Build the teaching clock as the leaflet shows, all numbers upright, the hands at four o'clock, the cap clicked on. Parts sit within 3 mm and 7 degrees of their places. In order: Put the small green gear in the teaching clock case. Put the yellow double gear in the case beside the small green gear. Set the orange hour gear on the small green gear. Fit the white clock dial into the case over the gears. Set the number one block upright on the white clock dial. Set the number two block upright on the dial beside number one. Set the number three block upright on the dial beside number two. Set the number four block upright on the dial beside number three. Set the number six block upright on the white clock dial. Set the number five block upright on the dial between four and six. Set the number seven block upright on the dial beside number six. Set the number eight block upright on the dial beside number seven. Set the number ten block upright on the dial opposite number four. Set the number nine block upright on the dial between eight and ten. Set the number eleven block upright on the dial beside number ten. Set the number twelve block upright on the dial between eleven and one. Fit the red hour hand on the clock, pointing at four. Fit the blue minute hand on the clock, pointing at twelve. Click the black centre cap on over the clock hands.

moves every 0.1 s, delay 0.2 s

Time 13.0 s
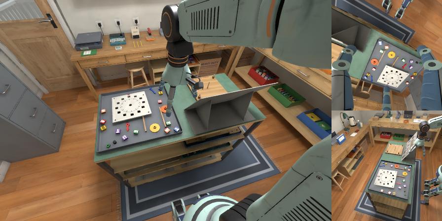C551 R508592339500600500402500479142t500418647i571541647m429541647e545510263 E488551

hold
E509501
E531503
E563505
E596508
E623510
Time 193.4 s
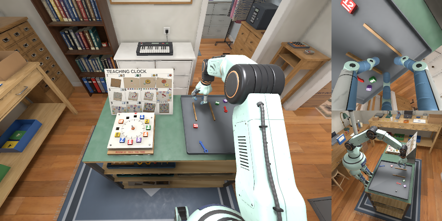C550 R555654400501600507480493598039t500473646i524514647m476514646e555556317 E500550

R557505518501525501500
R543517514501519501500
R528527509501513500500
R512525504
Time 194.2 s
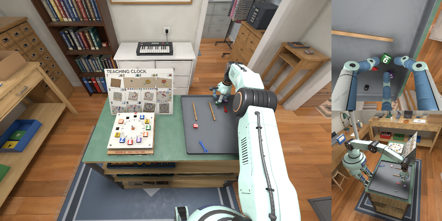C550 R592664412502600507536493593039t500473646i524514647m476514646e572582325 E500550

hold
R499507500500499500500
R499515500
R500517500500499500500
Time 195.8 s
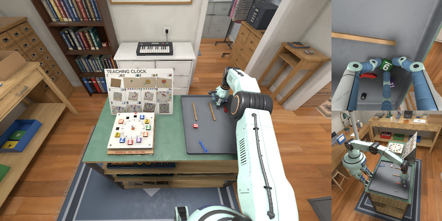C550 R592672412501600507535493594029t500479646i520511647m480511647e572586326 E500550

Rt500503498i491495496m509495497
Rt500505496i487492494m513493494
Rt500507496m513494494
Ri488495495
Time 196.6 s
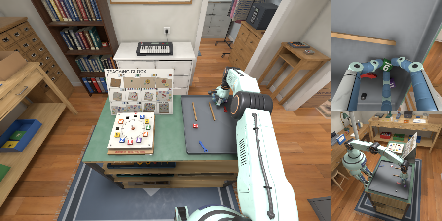C550 R592672412501600507535493594024t500481645i518509646m481510646e572586326 E500550

R500492500
R500482500
R497466499500499500500
R491456496500497500500
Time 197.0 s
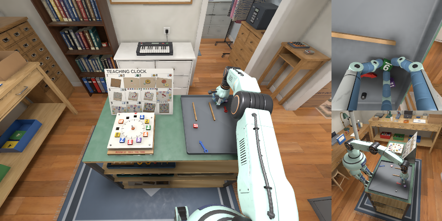C550 R592671411501600507535493594024t500481646i518509646m481510647e572585325 E500550

R473462490500491499500i487496495m512495495
R454476483499485499500
R444487479498481500500
R442496479498480500500
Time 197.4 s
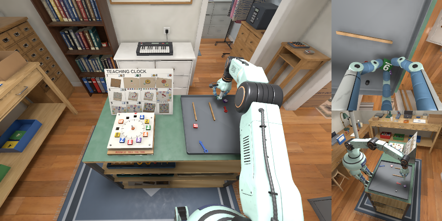C550 R586655410501600507528493596024t500482646i518509646m481510647e568571322 E500550

R440500479499480500500
R440500479499480500500
R441500479498480501500
R441500478498480501500
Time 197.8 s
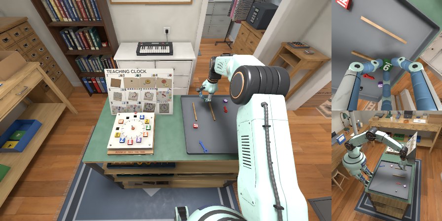C550 R561652400500600506499494600024t500482646i518509647m481510647e556554316 E500550

R442500478499480501500
R440500478499480501500
R440500479499480501500
R441500480499480501500i487497494m513496494
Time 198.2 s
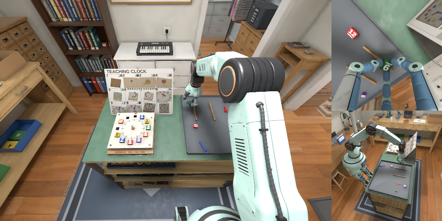C550 R535652390499600505469495595024t500482646i518509647m481510647e544547311 E500550

R441500478499480501500
R441500478500480501500
R442500479500480501500
R442500479500480501500
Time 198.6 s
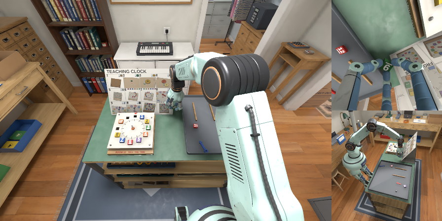C550 R509652381497600503442496581024t500482646i518510646m481510646e533544307 E500550

R440500479500480501500
R442500479500481501500
R441500478500480501500
R442500479500480501500
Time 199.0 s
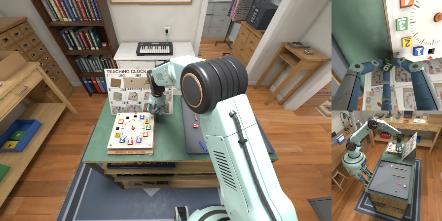C550 R483652371496600502420495560024t500482645i518510646m481511646e521545303 E500550

R441500479500481502500
R442500479500481502500
R442500479500480502500
R444501479500481502500
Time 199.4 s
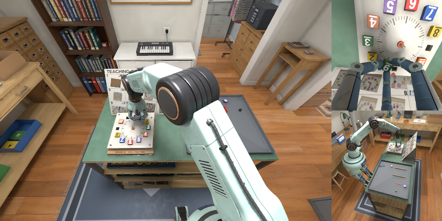C550 R457652361494600501406494533024t500482645i518510646m481511646e508549300 E500550

R454508483501485501500
R467515488501489501500
R482517494500494501500
R494514498500498501500
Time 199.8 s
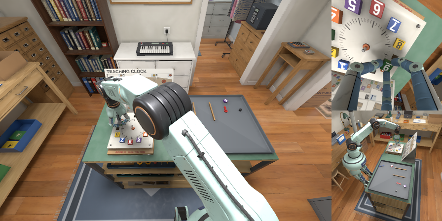C550 R433653352493600499400493506024t500482645i518510646m481511646e496558296 E500550

R500508500
hold
hold
hold
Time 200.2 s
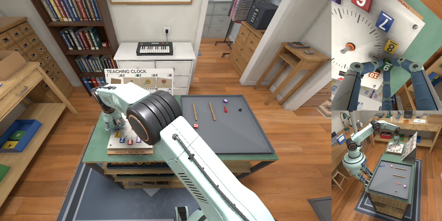C550 R428659350492600499400492500024t500482645i518510646m481511646e493563296 E500550

R500501501501499500500
R500502501502499500500
R500503501t500504498i487496495m514497494
R500504501
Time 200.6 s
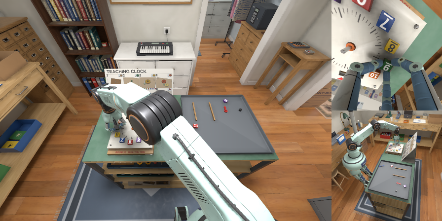C550 R428659351492600500400492499024t500482645i518510646m481511646e493563296 E500550

R500505500
R500505500
hold
hold
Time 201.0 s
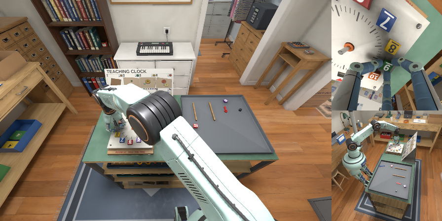C550 R428661351492600501400492499024t500482645i518510647m482511646e492563297 E500550

R500500500
hold
Rt500503499i490498496m510497496
Rt500501500i496499499m503499499
Rt500499500i501500500m499501500
Rt500497500i503502500m497502500
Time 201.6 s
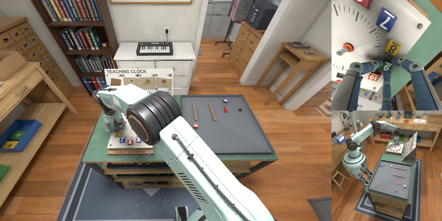C550 R428662351492600501400492499024t500482645i518510647m482511646e492563297 E500550

Rt500496500i504502500m497502500
hold
Rt500497500i502502500
Rt500497501
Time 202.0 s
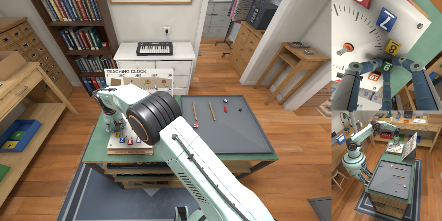C550 R428662351492600501400492499029t500480645i521511647m479512646e492563297 E500550

R500499500t500496501i501501500m499500500
R500492500i501501500
R503485501t500497500
R515479505500503500500
R530478510500507500500t500499500
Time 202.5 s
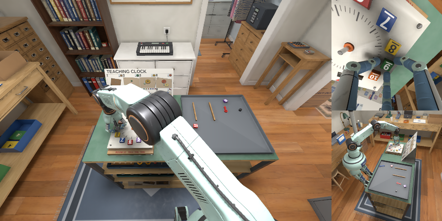C550 R429661351492600501400492499036t500475646i523513647m477513647e493563296 E500550

R545485515501510499500
R555495518501512499500
R558499519501514499500
R559500519501514499500
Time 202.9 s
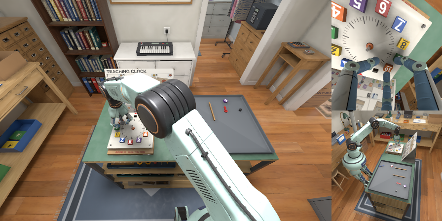C550 R437652354492600502401492506039t500473646i524514647m477513647e500553297 E500550

R558500519501513499500
R558500519501513499500
R558500520501513499500
R558500519501513499500
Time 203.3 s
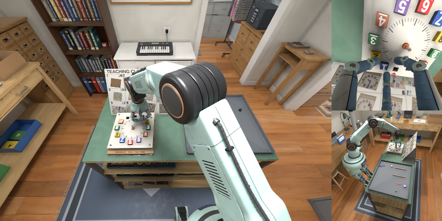C550 R466652364493600505404492528039t500472646i524514647m477513647e513545299 E500550

R558500519501513500500
R558500520501513500500
R558500520501513499500
R557500521502513499500
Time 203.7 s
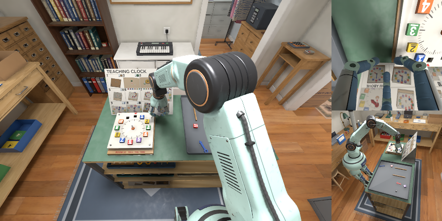C550 R491652372495600508412491546039t500472646i524514647m477513647e526541302 E500550

R557500523502513500500
R555500524501513500500
R556500526501513500500
R555500527502512500500
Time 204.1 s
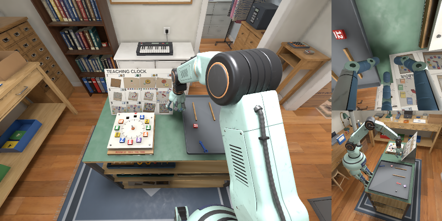C550 R517652382496599511423490562039t500472646i524514647m477513647e537541305 E500550

R552500529502512500500
R551500531502512500500
R550500533502511500500
R550500535502511500500
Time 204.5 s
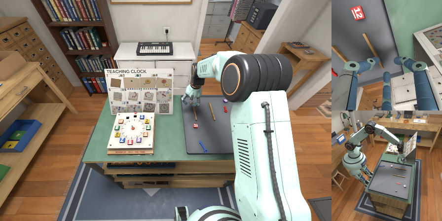C550 R538652393497599513434489574039t500472646i524514647m477513647e547546311 E500550

R548502535502511501500
R546505534502510501500
R535515526502508500500
R523524517502506500500
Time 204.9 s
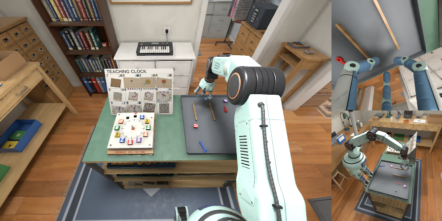C550 R563652410499599515450486586039t500472646i524514647m477513647e557559319 E500550

R511522509
R503515504
R500507501
hold
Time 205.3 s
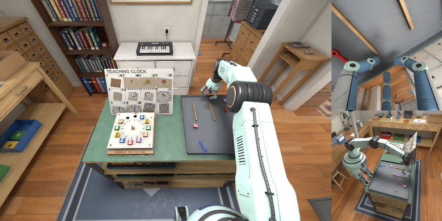C550 R574660418499599517458485589039t500472646i524514647m477513647e563575324 E500550

hold
hold
B500499500
B500494500
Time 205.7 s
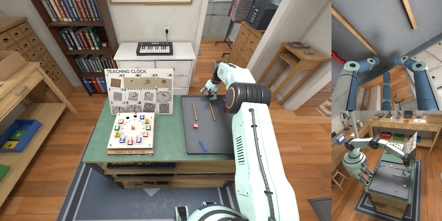C550 R574662418500598517458484589039t500472646i524514647m477513647e563575325 E500550

B500487500
B499480500
B499475499
B499470499
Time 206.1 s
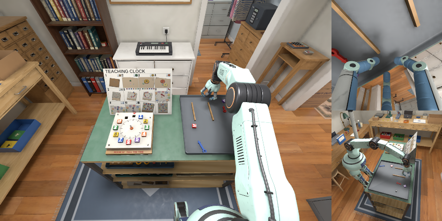C550 R574662418500598517458484589039t500472646i524514647m477513647e563575325 E500550

B499468499
B499467499
B499467499
B498468500
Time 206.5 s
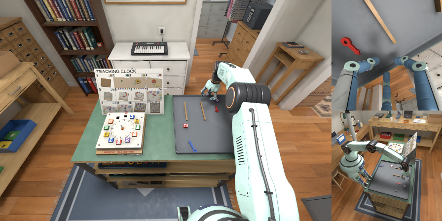C550 R574662418500598517458484589039t500472646i524514647m477513647e563575325 E500550

B499472500
B499477500
B499483499
B500489500
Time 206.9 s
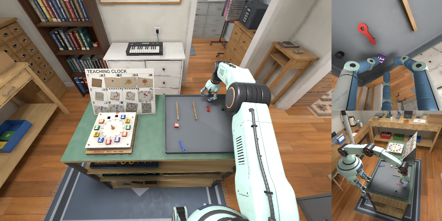C550 R574662418499598517458484589039t500472646i524514647m477513647e561575325 E500550

hold
hold
hold
hold
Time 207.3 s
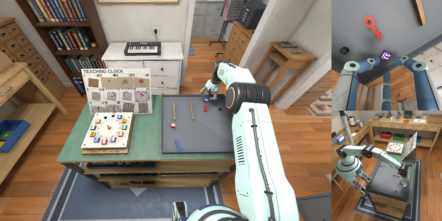C550 R574662418499598517458484589039t500472646i524514647m477513647e563575325 E500550

hold
hold
hold
hold
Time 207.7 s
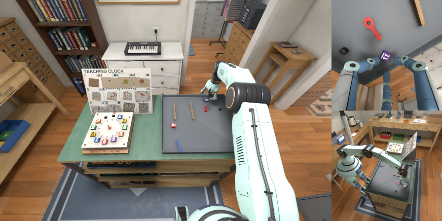C550 R574662418500598517458484589039t500472646i524514647m477513647e563575325 E500550

R500499500497500499500
R499498500494500499500
R499502500495500499500
R500507500497500499500
hold
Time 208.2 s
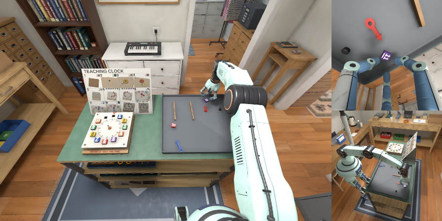C550 R574662418500599513458488590039t500472646i524514647m477513647e563580326 E500550

R500502500
hold
hold
R499505501500499500500
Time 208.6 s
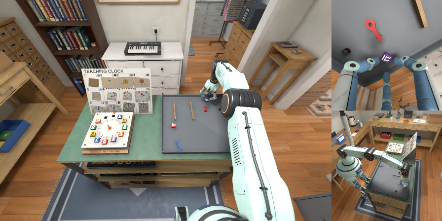C550 R574663418501599510458491590039t500472646i524514647m477513647e563584327 E500550

R499510501
R499515500500499500500
R500517500
R500515500
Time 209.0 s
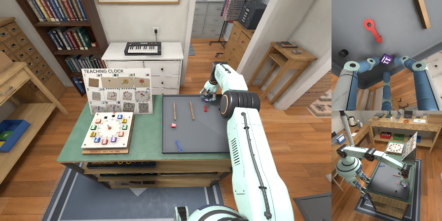C550 R574666418501599510457491590039t500472646i524514647m477513647e562586327 E500550

R500509501
R500504501
hold
hold
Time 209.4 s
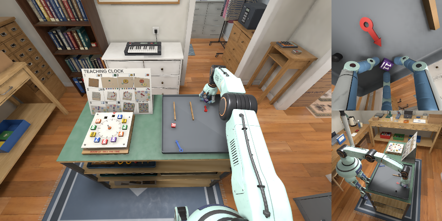C550 R574672418501599510456491590039t500472646i524514647m477513647e563589328 E500550

Rt500505500i495497500m504498500
hold
Rt500505500i495497500m504498500
Rt500505500i495497500m504497500
Rt500505500i499500499m501500500
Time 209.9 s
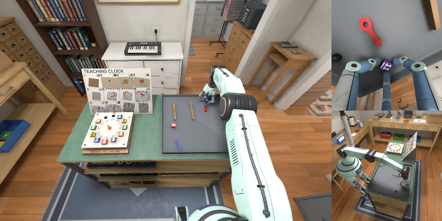C550 R574672418501599510456491590032t500476647i521512647m479512647e563590328 E500550

Rt500502500i499500499
Rt500502498i494497497m506497497
Rt500505497i489494495m510494495
Rt500507496i486492494m513492494
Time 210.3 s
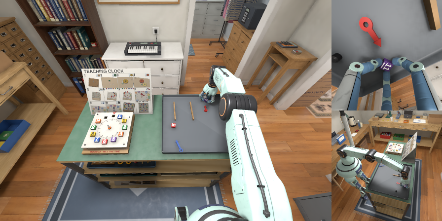C550 R574672418501599510456491590028t500480647i520511647m480512647e563590328 E500550

Rt500507497i487494495m512494495
Rm512495495
hold
hold
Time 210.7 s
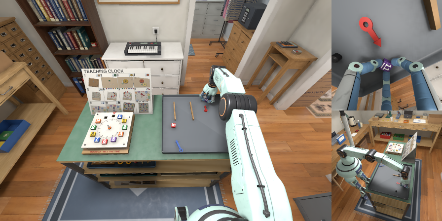C550 R574672418501599510456491590025t500481646i518509646m481510646e563590328 E500550

R500492499
R500482499
R500465500
R497454499
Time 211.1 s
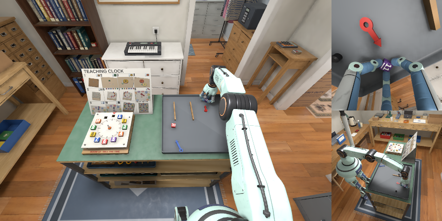C550 R574671418501599510456491590025t500481646i518510647m481510646e562588327 E500550

R483452494500502500500
R467459488499503500500
R454475483499504500500m513496495
R446489481499505500500
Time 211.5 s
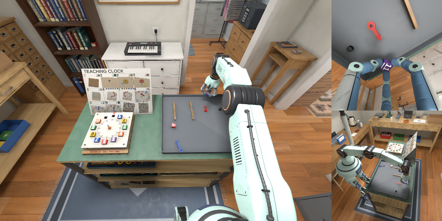C550 R572656418501599511457491590025t500481646i518510647m481510646e561576325 E500550

R443497480500505501500
R443500480500505501500
R442500479499506501500
R444500480499506501500
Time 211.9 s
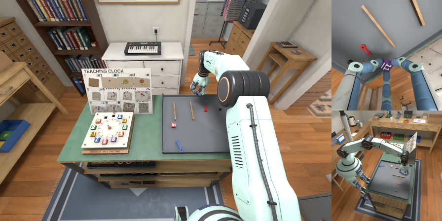C550 R549647409502599510464491593025t500481645i518510647m481510646e550560319 E500550

R442500480500505501500
R442499480500505500500
R442500480499505500500i487496494
R443500481499505501500
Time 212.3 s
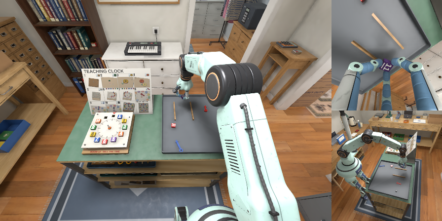C550 R527647401502599510471491595025t500481645i518510647m481510646e538552314 E500550

R442500480500505501500
R444500480500505501500
R444500480500505501500
R442500480500506501500
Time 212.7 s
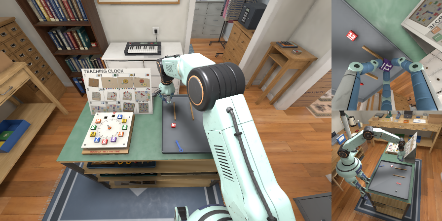C550 R498646391503600510479491597025t500481645i518510647m481510646e526551310 E500550

R442500480500506501500
R444500480500505501500
R443500480499505501500
R446501481499505501500
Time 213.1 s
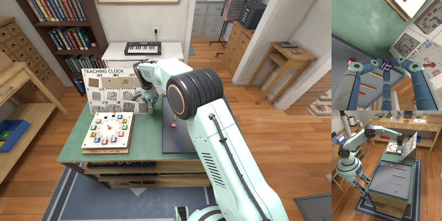C550 R476646383503600509487491599025t500481645i518510647m481510646e514554306 E500550

R453505484500504501500
R464508488500503501500
R480511493
R493511498
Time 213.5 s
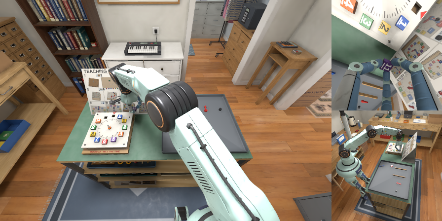C550 R450647374503600509495492600025t500481645i518510647m481510646e501562303 E500550

R499508499
R500502500
R500499500501500500500
R500500500
